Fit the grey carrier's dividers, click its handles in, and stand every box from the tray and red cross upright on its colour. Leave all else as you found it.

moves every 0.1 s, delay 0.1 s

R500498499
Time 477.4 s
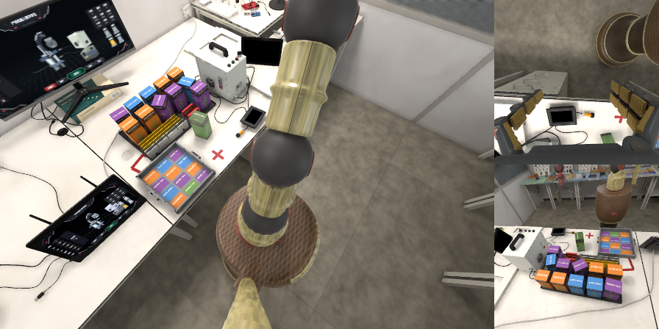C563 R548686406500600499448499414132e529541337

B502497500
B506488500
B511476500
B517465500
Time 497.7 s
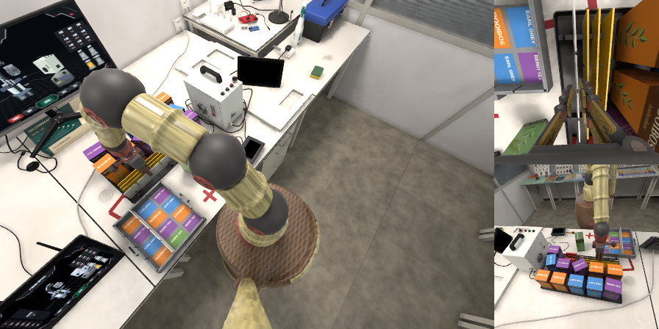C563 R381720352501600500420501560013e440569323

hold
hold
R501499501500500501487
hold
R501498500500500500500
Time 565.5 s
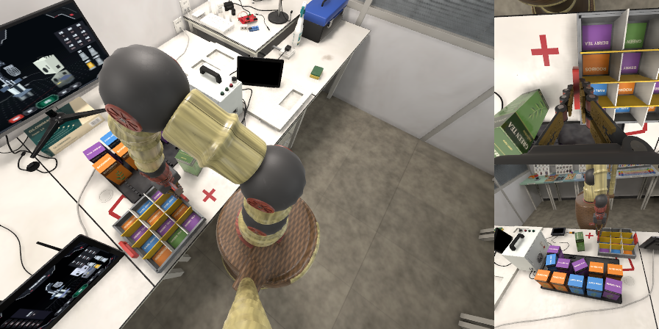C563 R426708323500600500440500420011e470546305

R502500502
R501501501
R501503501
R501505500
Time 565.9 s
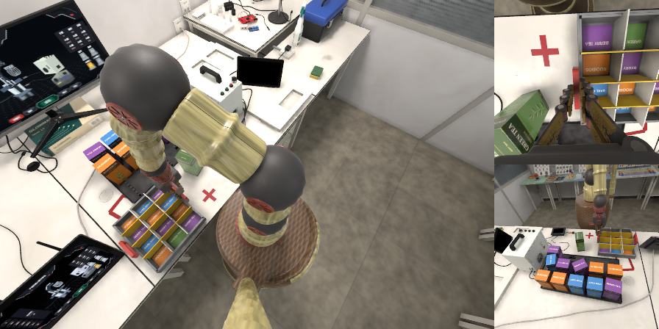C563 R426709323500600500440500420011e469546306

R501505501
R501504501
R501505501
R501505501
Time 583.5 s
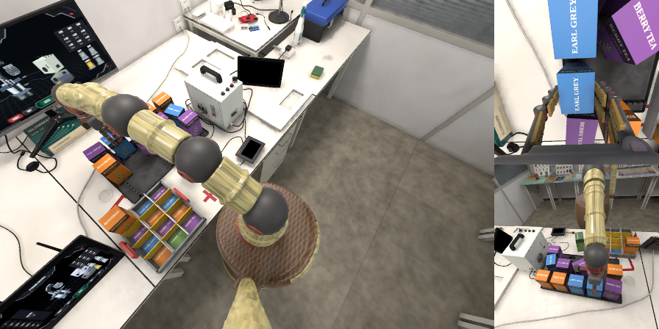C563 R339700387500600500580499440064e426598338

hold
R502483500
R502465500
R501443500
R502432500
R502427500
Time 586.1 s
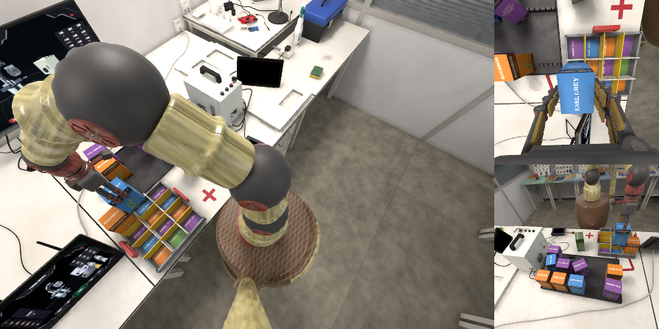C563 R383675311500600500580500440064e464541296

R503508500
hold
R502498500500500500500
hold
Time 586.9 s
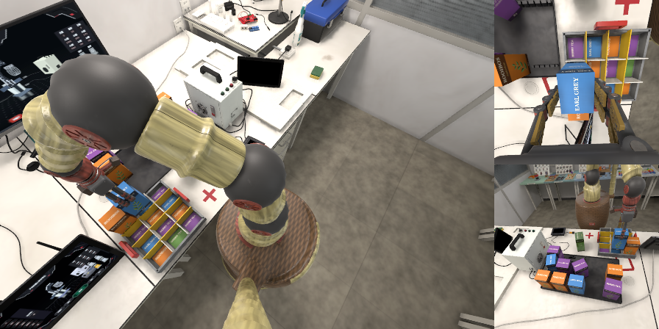C563 R383681311500600499580499440064e461543296

R501505500
R502506500
R502507500
R503508500
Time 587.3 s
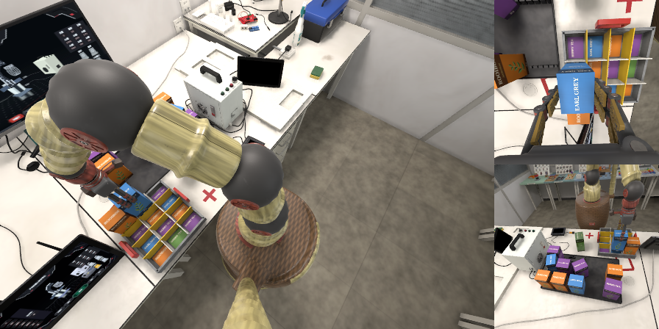C563 R383685310500600499580499440064e460545297

R503509499
R503510499
R501514500
R501521501
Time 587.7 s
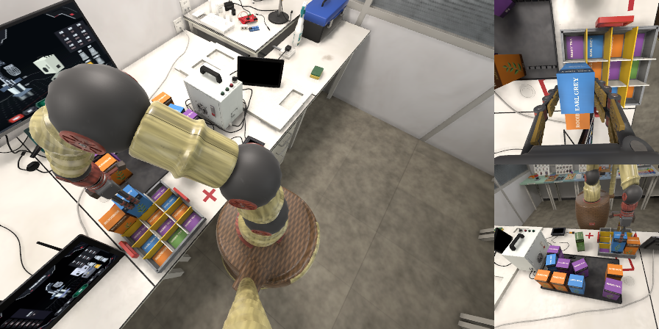C563 R384689310500600499580499440064e458546297

R501522501
R501517501
R501509501
R502504500
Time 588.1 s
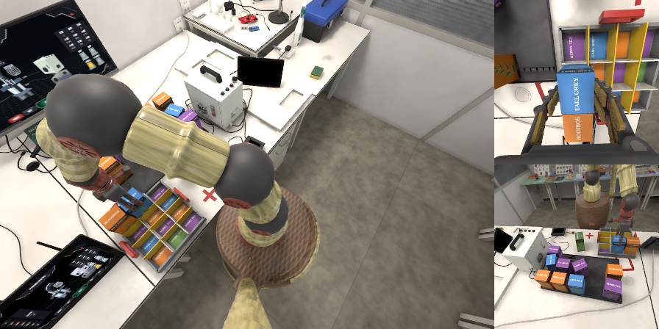C563 R383698310501600499580499440064e453551298

hold
hold
hold
R501499501500500500510
hold
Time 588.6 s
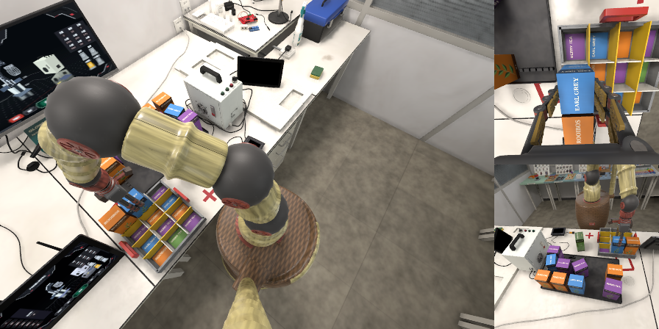C563 R383699310500600499580500440064e452551298

hold
hold
hold
hold
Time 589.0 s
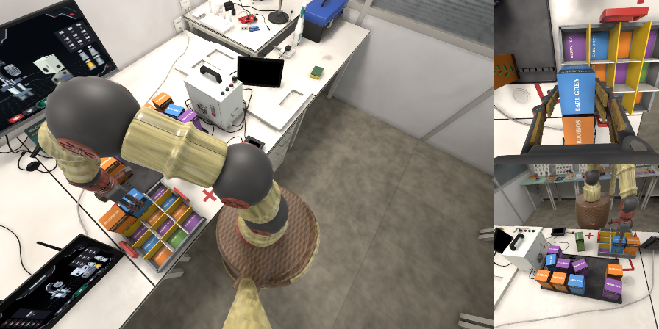C563 R383699311500600499580499440070e452552298

hold
hold
R501484500
R501468501
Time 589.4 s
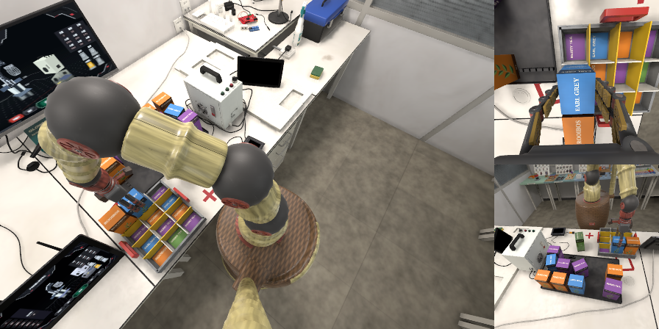C563 R384698310501600499580499440074e453551298

R500449504
R501442510500499500500
R498449528500495500500
R496464547500490500500
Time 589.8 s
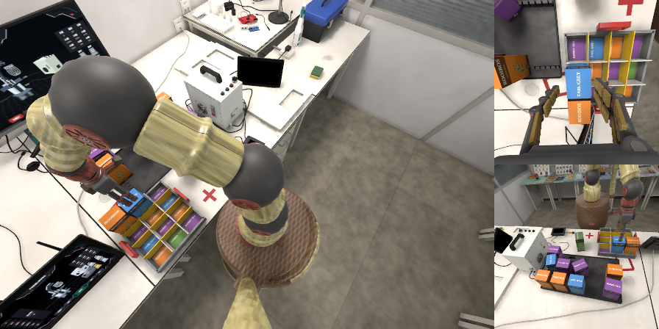C563 R383680313500600500581500441074e461544297

R494482561500487499500
R493494566500486499500
R493500568501486500500
R494500568501486500500
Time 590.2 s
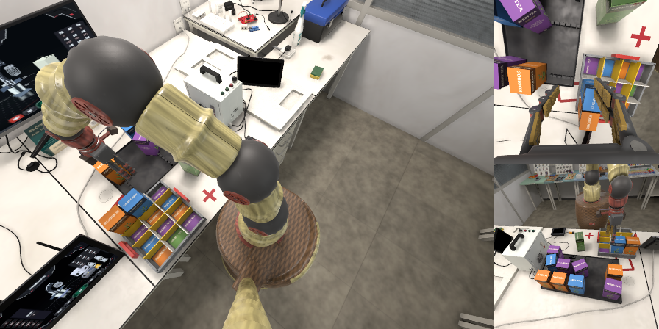C563 R379674340500600499591499459074e460545308

R496500567501486500500
R495500567501486501500
R494501568501487501500
R494501568502487501500
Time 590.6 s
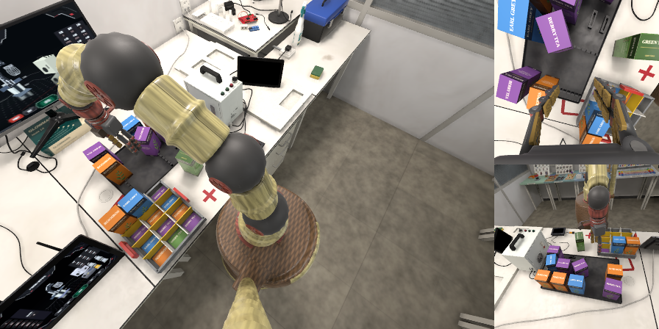C563 R377674364500600498597499475074e456550318

R494504567502486501500
R495509561502486501500
R497519542501491500500
R499525521
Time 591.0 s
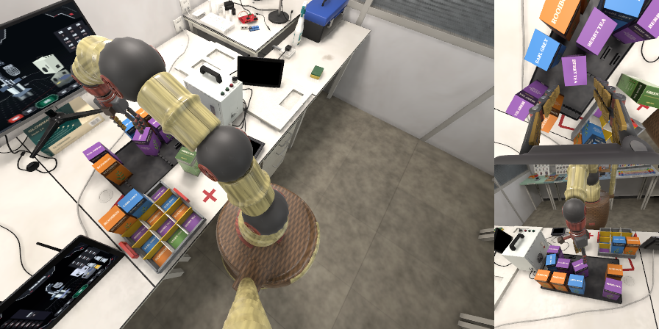C563 R374677389500600499600500494074e451560332

R500519506
hold
R501499499501500501500
hold
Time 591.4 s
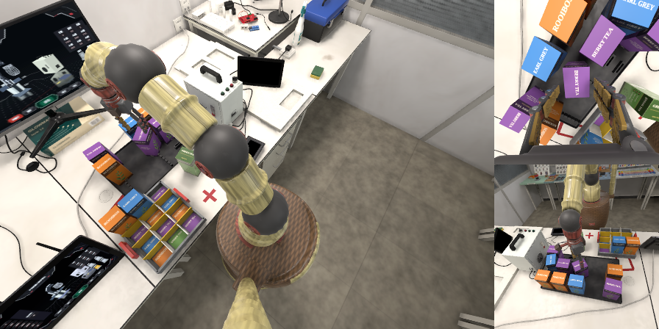C563 R374683392500600500600500495074e449565336

hold
hold
hold
R501498499
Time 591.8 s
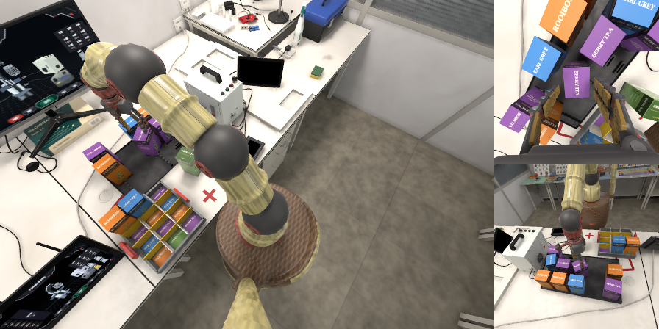C563 R374684392500600500600500495074e449566336

R501498498
hold
hold
hold
R501509500
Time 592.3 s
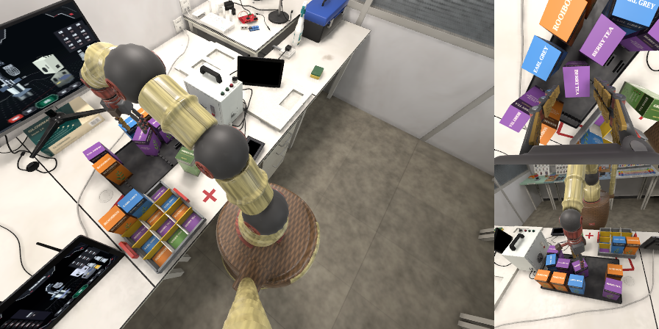C563 R374684392500600500600500495074e449565336

R501520500
R502528499
R501527500
R502525499
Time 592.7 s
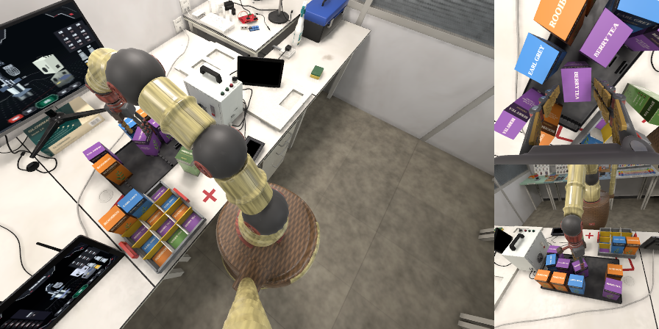C563 R374691392500600500600500495074e447569337

R502521499
R501511500
hold
hold
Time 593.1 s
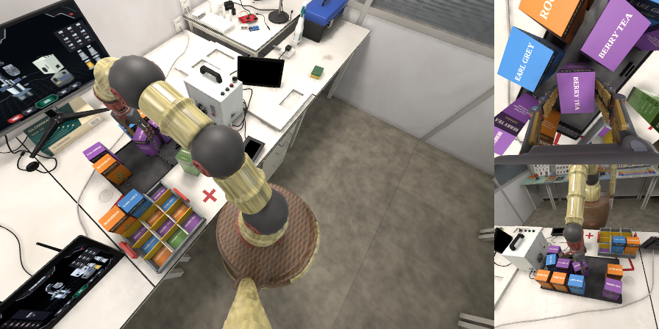C563 R374700392500600499600500495074e445573339

hold
hold
hold
R501499499500500500486
hold
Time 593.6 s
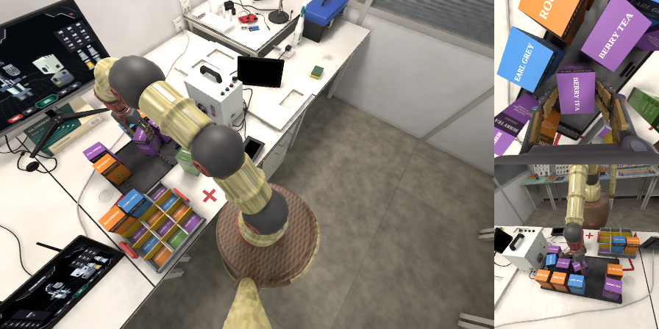C563 R374700392500600500600500495074e445573339

hold
R501498500
hold
hold
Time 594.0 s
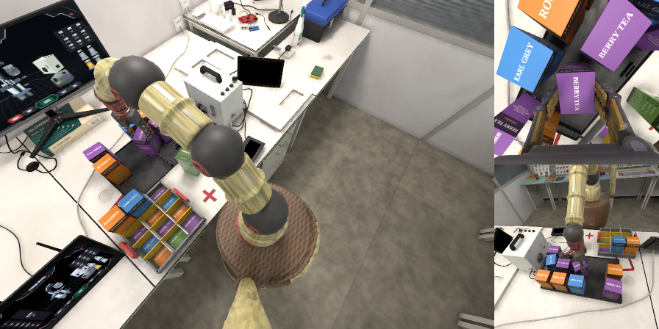C563 R374700392500600500600500495064e445573339

hold
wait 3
R501484500
R502468497
R506454483500501501500
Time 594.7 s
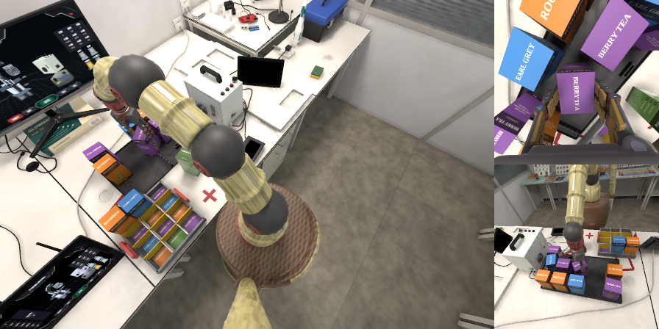C563 R374697392500600500600500495064e446573338

R513452465500504500500
R517455451500511500500
R519460445500517499500
R520466442499518499500
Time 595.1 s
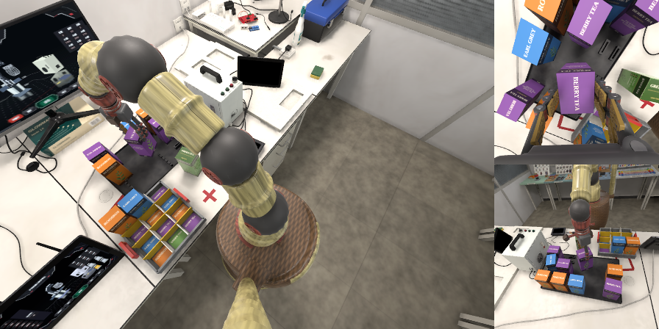C563 R379679378499600501599501484063e453557328

R520467443498517499500
R520467443498516499500
R521468442498515499500
R522469441499514499500
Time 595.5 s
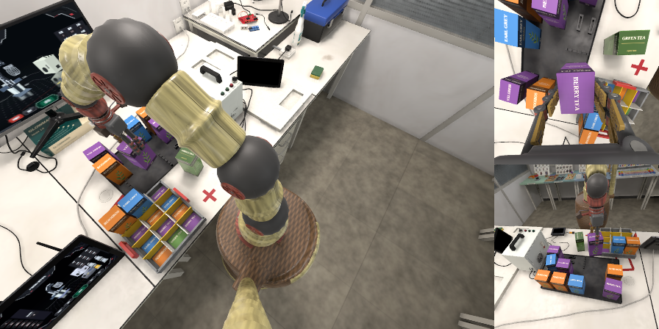C563 R387666355499600501592501462063e465543314

R522472441499514499500
R520486446498514499500
R517504454498513499500
R510532473498509499500
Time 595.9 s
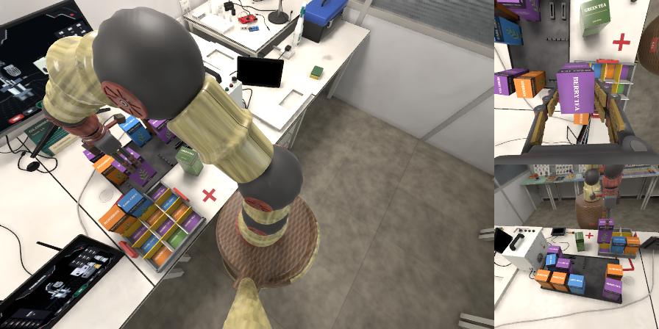C563 R395659331500600501582501442063e478534300

R504550490
R501551500
R501537501
R503517500
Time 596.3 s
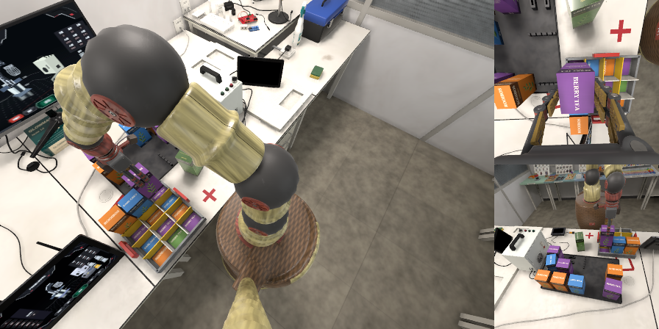C563 R396676328501600499580499440064e472538301

R504504499
hold
hold
hold
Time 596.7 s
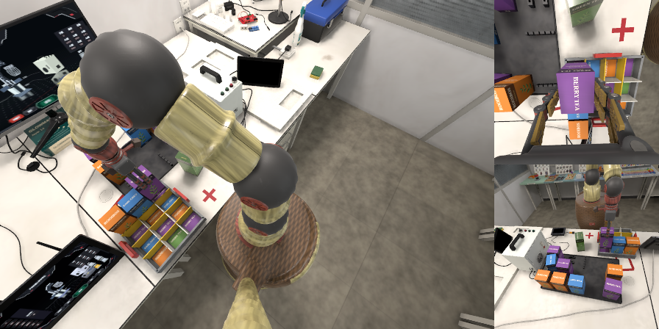C563 R396679327500600499580499440064e470540302

hold
R501498501
R502498501
hold
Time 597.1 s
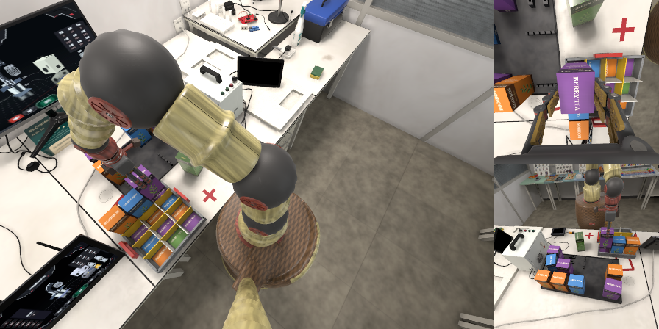C563 R396679328500600499580499440064e470540302

hold
hold
R501504501
R501510502
R501511502
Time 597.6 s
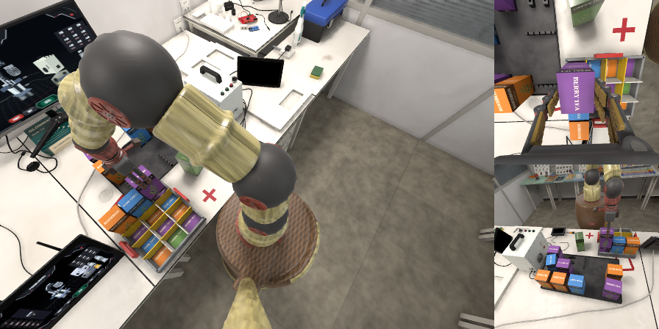C563 R396681328501600499580499440064e469540302

R501507501
R502505500
R503506500
R502508499
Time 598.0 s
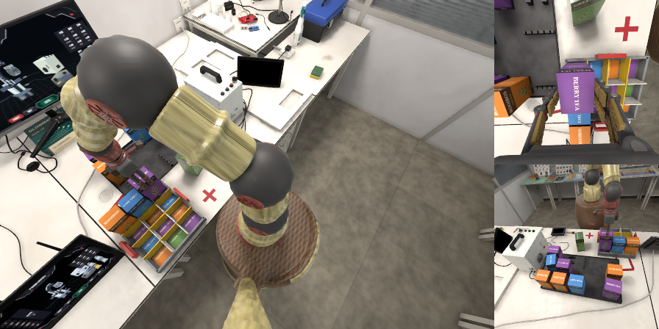C563 R396685328501600499580499440064e467542303

R502509497
R501510497
R502511499
R502517501500500501500
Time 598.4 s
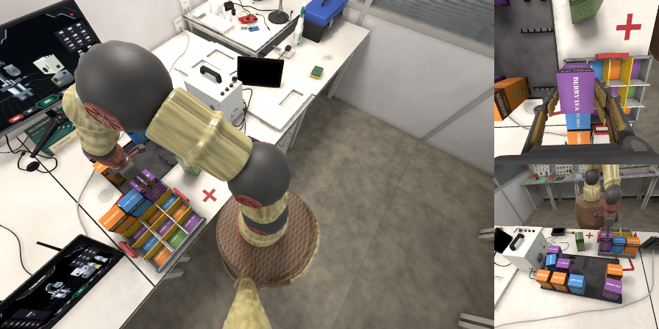C563 R396689327501600499580499440064e465544304

R502522502
R501521502
R501514501
R501506501
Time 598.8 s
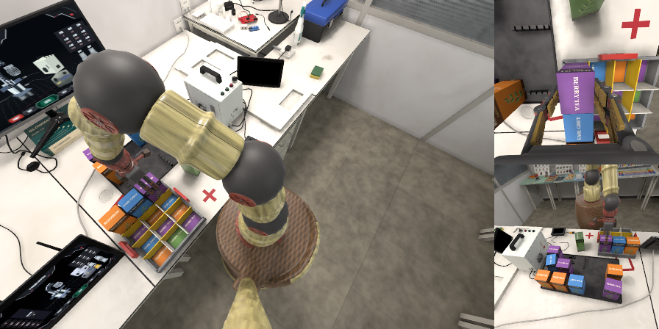C563 R396698328500600499580500440064e461548305

R502502500
hold
hold
R501500500500500500511
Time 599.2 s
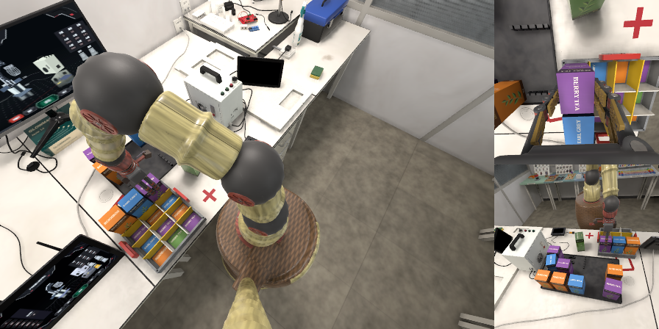C563 R396699328500600500580500440064e459549306

hold
hold
hold
hold
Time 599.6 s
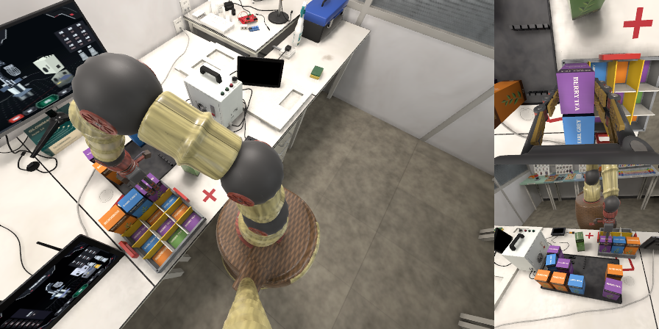C563 R396699328500600500580500440064e459549306

hold
hold
hold
hold
hold
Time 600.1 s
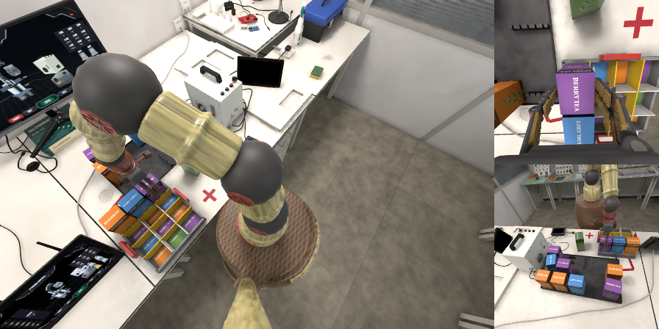C563 R396700328500600500580500440075e459549306

hold
hold
R502497500
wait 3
R501483500
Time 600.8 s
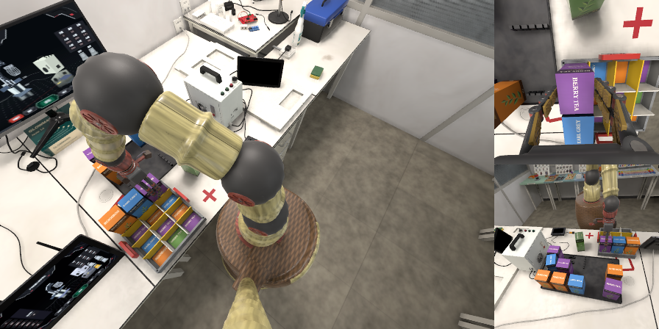C563 R396699328500600500580500440075e459549306

R501466502
R497449508
R493446518
R482458536
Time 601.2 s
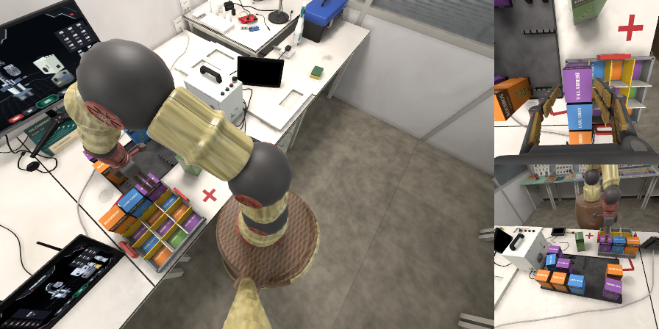C563 R395685330499600500580501440075e465544304

R474477553
R469493562
R468497564
R470497562
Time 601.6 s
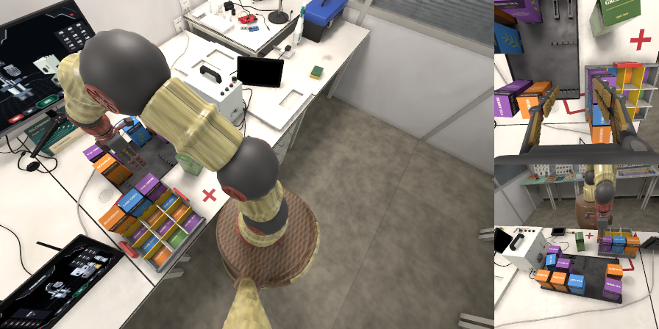C563 R383677353500600499580499440075e460547315

R471495562
R471496562
R470497563
R469498563
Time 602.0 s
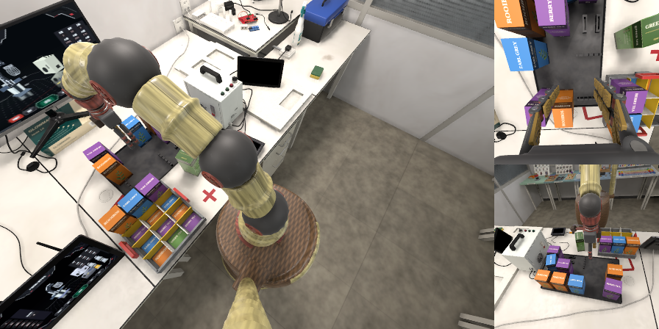C563 R370676378501600499580499440075e449559328

R470498562
R472500558
R474503554
R481513540502501501500
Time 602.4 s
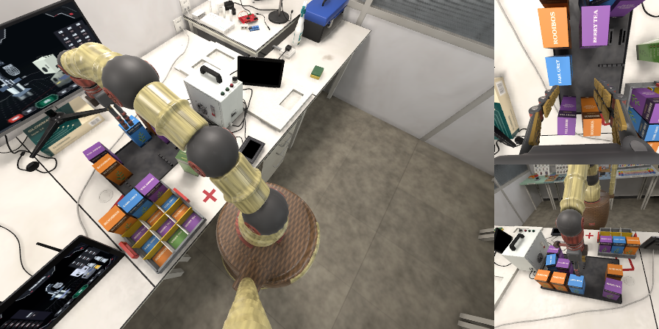C563 R358676401501600498580498440075e440578342

R489524523
R497522508
R500509501
hold
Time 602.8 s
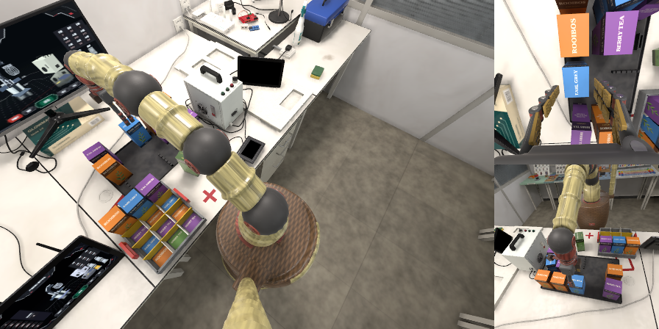C563 R355684408501600499579499439075e437588346

R501498499
hold
R501507500
R501516500500499500500
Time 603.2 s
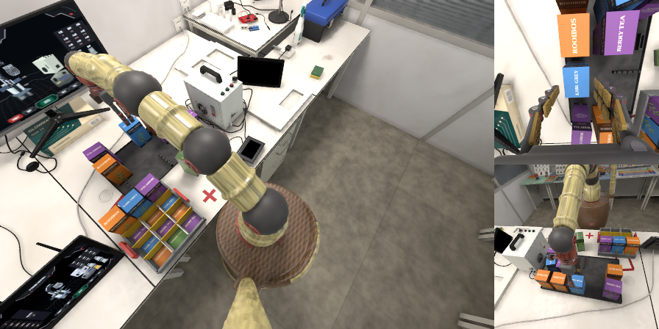C563 R354684408500600500579500439075e436588346

R501525499
R501527499
R502526499
R502523499
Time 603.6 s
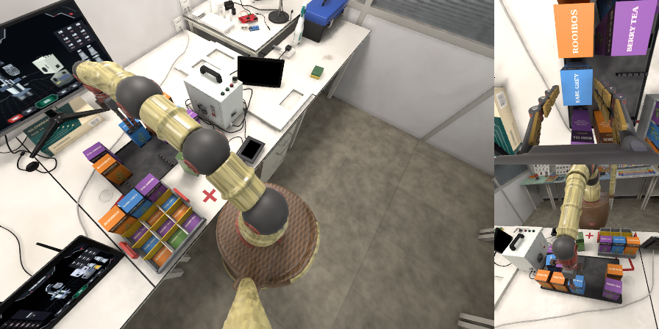C563 R355694408500600500580500440075e435592347

R502514499
R501505499
hold
hold
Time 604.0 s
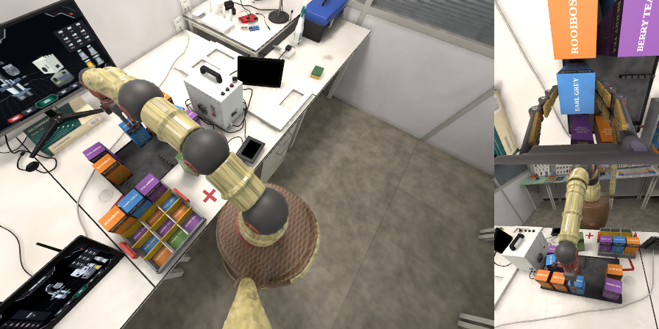C563 R355700408500600500580500440075e435595348

hold
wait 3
R502498498500500500486
hold
R501498499
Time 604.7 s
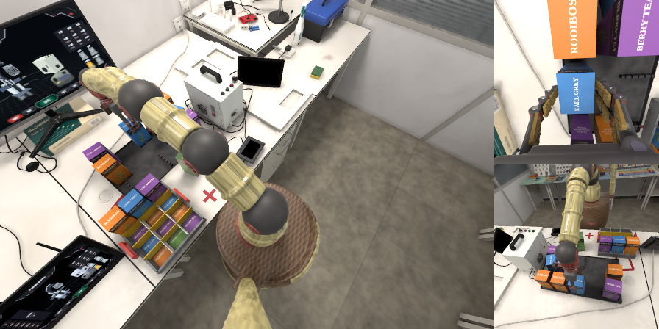C563 R355700408500600500580500440075e435595347

hold
hold
hold
hold
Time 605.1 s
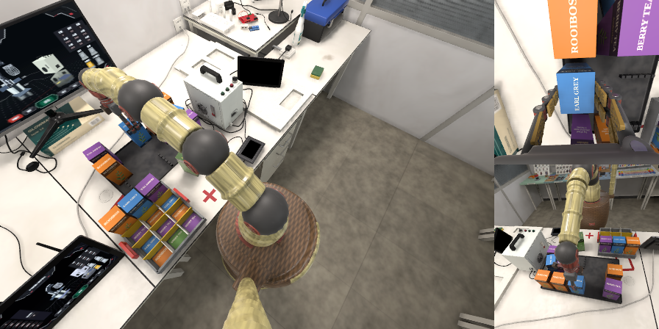C563 R354700408500600500580500440064e434595348

hold
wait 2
R502483499
R502467499
R501446497
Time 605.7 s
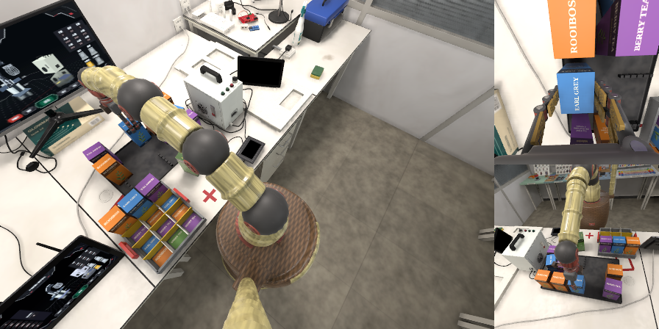C563 R355694407500600500580500440064e436592346

R504437492
R506433484
R509435475
R512444463
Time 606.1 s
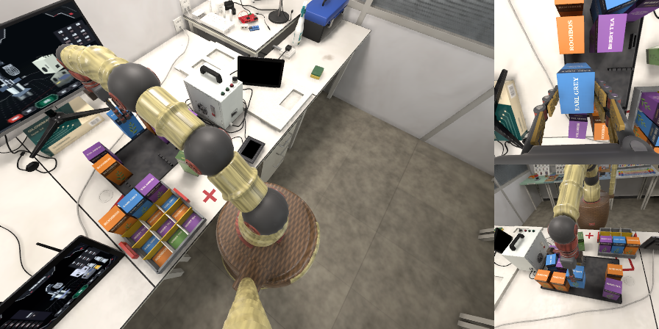C563 R356672403500600500580501440064e439581343

R515453452
R518468443
R519478437
R521489435
